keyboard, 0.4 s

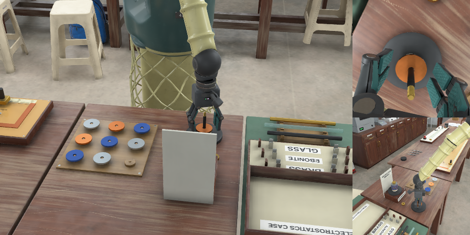R 90 885 1276, 0 100 0, -98 0 -19, 73. Base. Camera 935, 0 56 83, 100 0 0

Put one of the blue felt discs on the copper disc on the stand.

> d1 r18 x1
